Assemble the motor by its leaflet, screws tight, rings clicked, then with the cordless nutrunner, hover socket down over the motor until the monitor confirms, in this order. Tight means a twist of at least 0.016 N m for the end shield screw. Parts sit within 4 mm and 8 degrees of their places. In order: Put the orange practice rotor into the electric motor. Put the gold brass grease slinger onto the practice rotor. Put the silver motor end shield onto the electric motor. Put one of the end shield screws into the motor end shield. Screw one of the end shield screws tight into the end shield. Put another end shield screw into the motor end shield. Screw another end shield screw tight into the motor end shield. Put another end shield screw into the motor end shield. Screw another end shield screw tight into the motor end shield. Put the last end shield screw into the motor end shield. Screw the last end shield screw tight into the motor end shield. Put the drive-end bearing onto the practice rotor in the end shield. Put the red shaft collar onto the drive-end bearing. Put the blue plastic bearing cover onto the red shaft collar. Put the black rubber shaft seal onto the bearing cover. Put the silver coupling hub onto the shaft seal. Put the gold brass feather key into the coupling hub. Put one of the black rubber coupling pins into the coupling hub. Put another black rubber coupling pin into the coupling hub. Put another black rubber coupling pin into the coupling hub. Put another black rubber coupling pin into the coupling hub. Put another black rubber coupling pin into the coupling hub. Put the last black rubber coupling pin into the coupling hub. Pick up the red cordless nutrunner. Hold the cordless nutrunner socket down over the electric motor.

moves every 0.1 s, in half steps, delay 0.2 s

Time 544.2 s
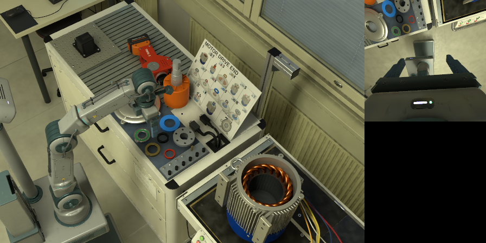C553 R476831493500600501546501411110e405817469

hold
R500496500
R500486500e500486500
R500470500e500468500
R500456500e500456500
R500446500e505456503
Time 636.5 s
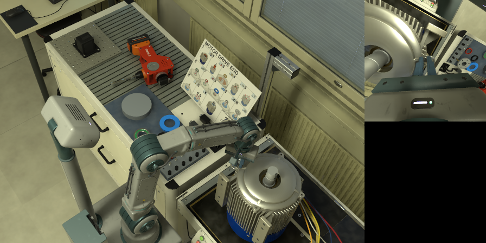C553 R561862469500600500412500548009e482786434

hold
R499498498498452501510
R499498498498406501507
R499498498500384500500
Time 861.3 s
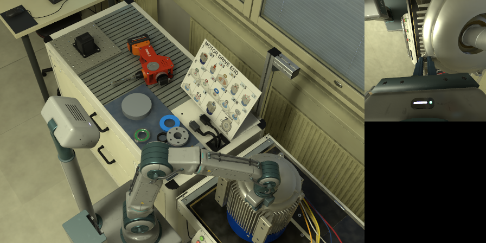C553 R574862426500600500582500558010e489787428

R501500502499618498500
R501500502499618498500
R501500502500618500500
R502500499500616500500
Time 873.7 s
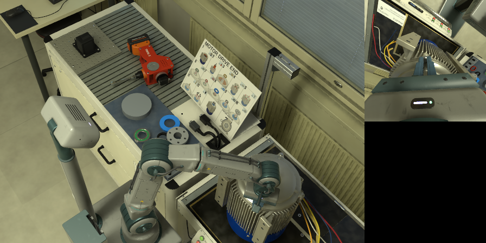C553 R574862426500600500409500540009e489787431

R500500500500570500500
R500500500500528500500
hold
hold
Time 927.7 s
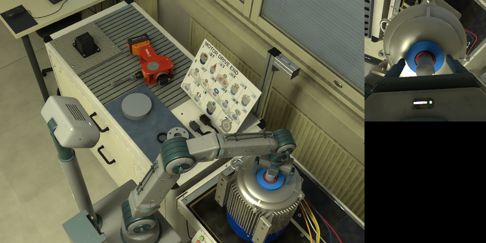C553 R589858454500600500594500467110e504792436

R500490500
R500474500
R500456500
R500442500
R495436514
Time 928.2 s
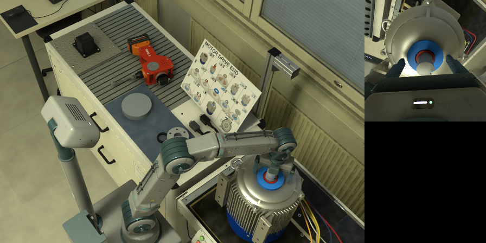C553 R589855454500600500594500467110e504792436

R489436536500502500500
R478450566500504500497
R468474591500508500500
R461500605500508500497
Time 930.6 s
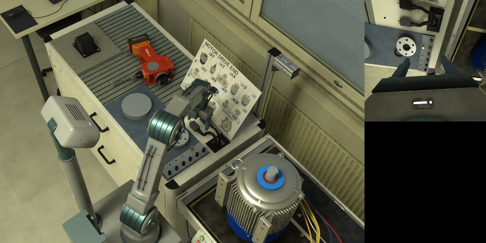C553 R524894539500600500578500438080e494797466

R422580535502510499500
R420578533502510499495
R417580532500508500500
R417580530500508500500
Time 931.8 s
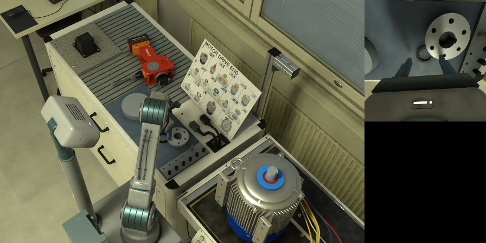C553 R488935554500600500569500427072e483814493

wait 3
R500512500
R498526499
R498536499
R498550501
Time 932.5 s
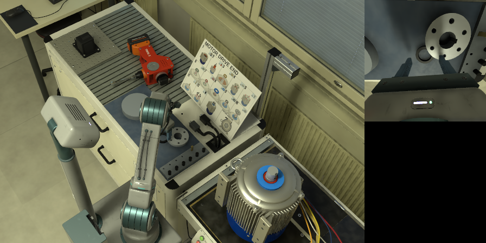C553 R488936554500600500569500427072e484814494

R502554501
R510554506
R517544510
R513542509508496506483
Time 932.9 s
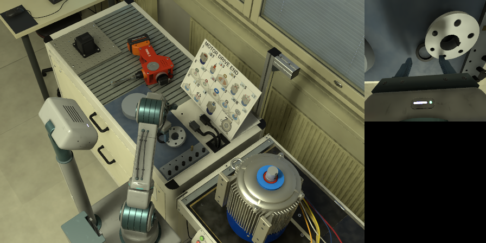C553 R485938553503600497568496427072e481816496

R513544509
hold
hold
R504546515
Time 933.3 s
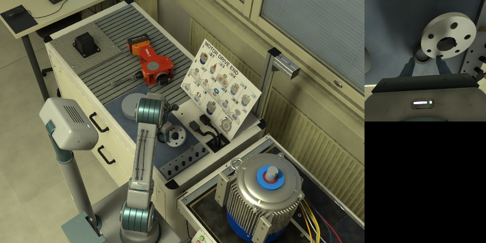C553 R487938552504600497567495426056e480816496

hold
hold
hold
hold
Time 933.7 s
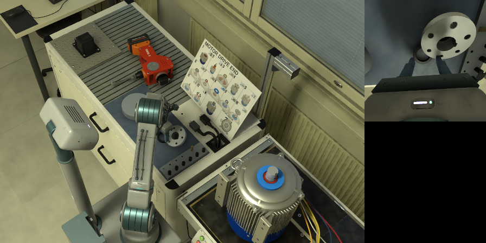C553 R487938552505600497567494426056e480816496

R504546514507494513516
hold
hold
hold
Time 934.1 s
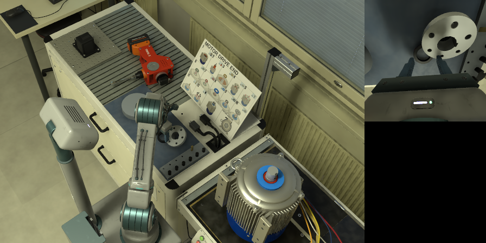C553 R486939553504600497567495426072e480816497

R506532515
R506522515
R505510513
R505494513
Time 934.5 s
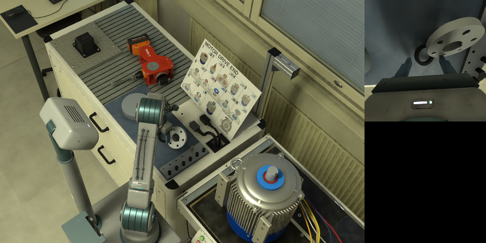C553 R486939552503600496567495426073e481817497

R504484509
R503478505
R500482500
R498492499
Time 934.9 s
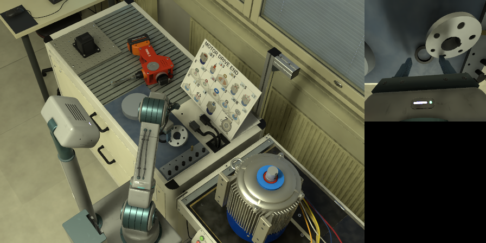C553 R487937554501600498568498427072e483815495

R500496500
R498498501
R500500500
hold
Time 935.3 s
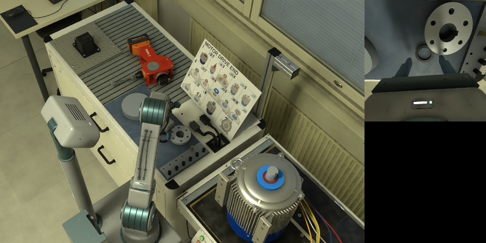C553 R487935554500600500569500427072e483813493

hold
hold
R501514502
R501528504
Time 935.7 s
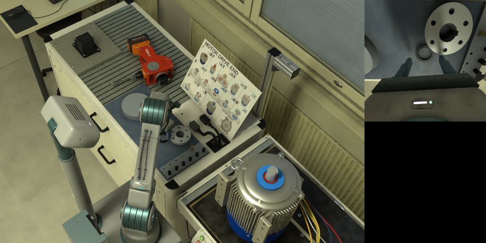C553 R487935554500600500569500428072e483813493

R503538503
R502538501
R502530501
R502520501
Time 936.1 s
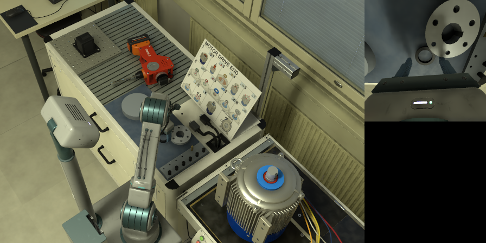C553 R487940555500600500569500427072e484816496

R501510502
R501506502502500499483
hold
R501508502
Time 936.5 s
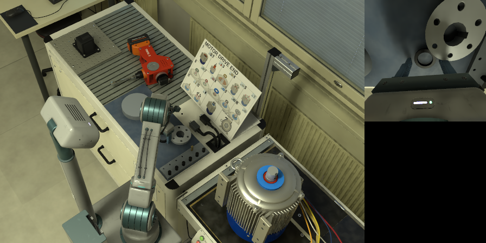C553 R487943555500600500569500427072e484818498

R500506500501498502497
hold
hold
hold
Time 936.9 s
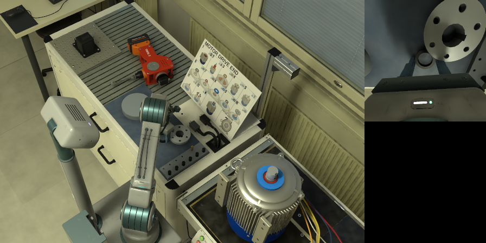C553 R488943555501600500569500428054e483818498

hold
R501492502
R501474502
R502452499
R508438498500500500500
R528430497
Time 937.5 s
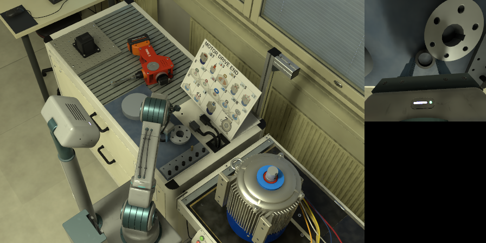C553 R488941555500600500569500428054e484817497

R550428495
R576428488
R589430485
R595432483
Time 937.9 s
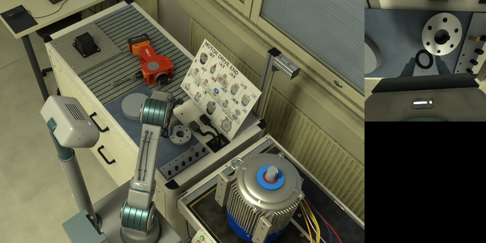C553 R493927554500600501569500428053e485810489

R594432479
R593432476
R590430474
R589430470
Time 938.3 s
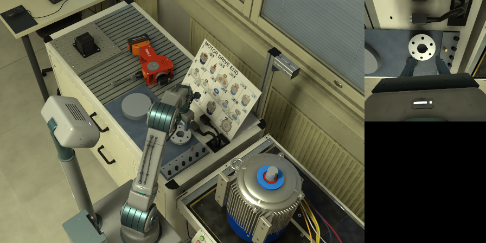C553 R512913551500600500569500428053e492805481

R586428467
R585426461
R582426460
R580426456
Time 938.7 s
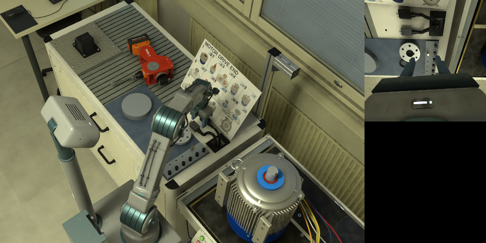C553 R530898545500600501569500428053e497802473

R577426453
R576424449
R573424446
R569426440
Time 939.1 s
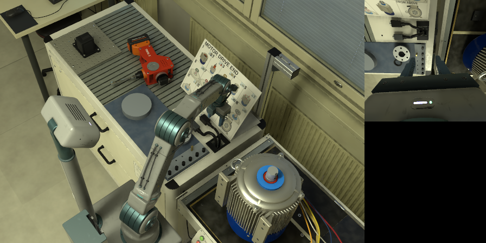C553 R547882536500600501569501428053e500799466

R566428435
R562430430498502501500
R561432426
R560436420
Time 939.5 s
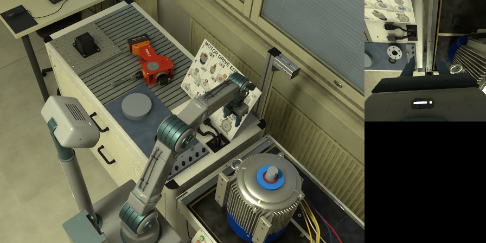C553 R561867524500600501569501428053e502797459

R556442415
R552448408
R547452405
R544454400
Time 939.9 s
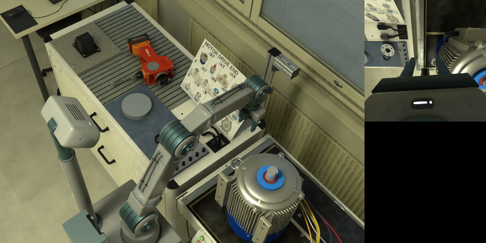C553 R573853507500600500569500427053e505796453

R539460397
R534466392
R529470391
R524476388
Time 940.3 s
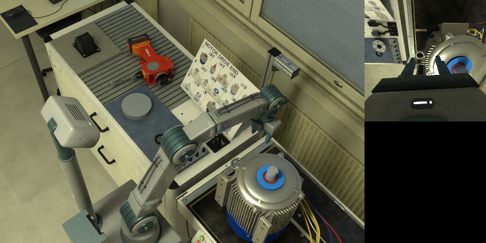C553 R582844487500600500569500428053e506794446

R520484389
R513492410
R507496434
R504498462
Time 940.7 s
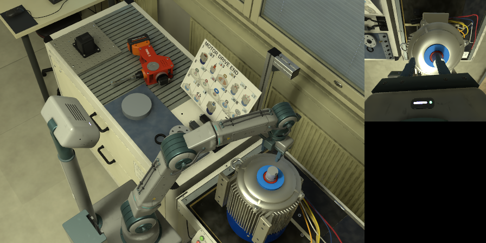C553 R588839464500600501569500428053e505793439

R503500479
R502500491
R501500496
hold
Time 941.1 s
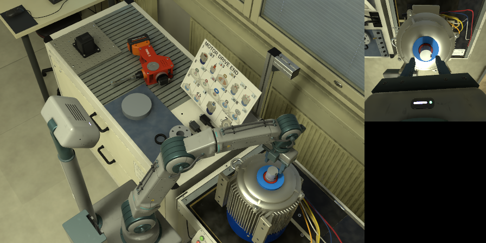C553 R589838454500600500569500428053e504792436

hold
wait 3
R491500527500500500503
R480502557500502500500
R469506585500504500500
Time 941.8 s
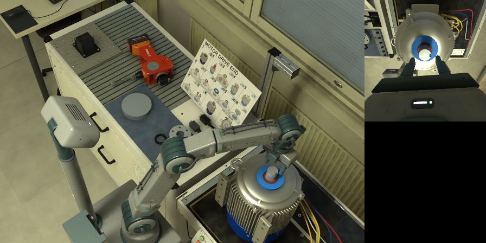C553 R589838454500600500569500427053e504792436

R461508597500504500500
R457514602500504500500
R451520604500506500500
R446530603500506500503
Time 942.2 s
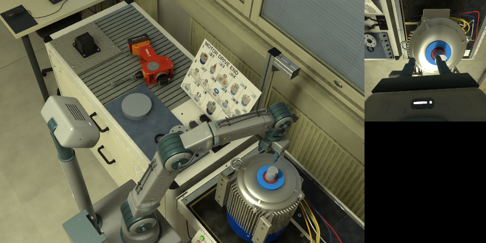C553 R583839469500600500567500426056e502792440

R443534600502504499504
R441540596502504499500
R439544590500506500500
R436550587500506500500
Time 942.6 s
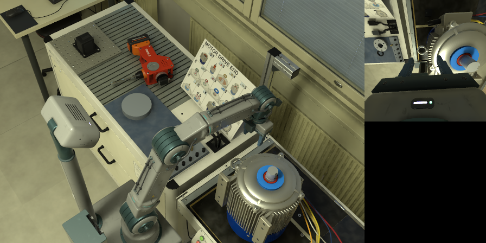C553 R573845490500600500565500424060e498791444

R435554581502506499500
R433560576502504499500
R432564572500504500503
R433570567501506502500
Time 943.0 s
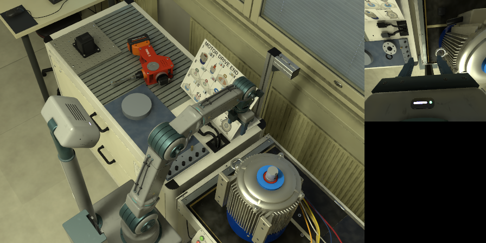C553 R560855508501600500561500421060e495791449

R432574563502506501500
R430578556502506499500
R429580552500504500503
R429580552500504500500
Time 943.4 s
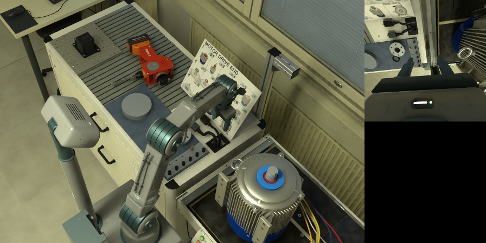C553 R546870522500600500558500419063e494792454

R428578550500506500500
R425578547502506499500
R424578543502504499500
R422580541500504500500
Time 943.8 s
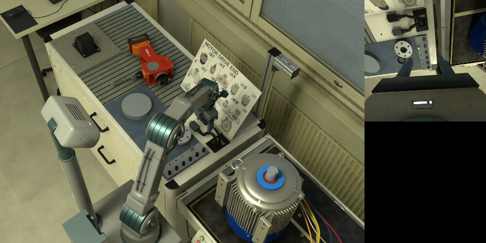C553 R531886533500600499555499416066e493795462

R421580539501506502503
R419578538
R418576534502504499500
R415576531502506499500
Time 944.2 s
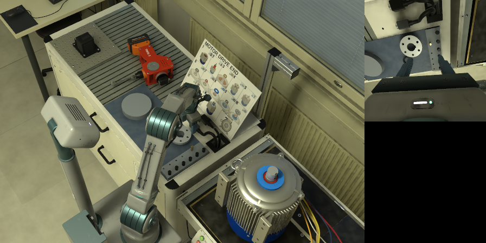C553 R515903542500600499552499414069e491799471

R414578529500506500500
R416578526500504500500
R420576525500504500503
R442562515
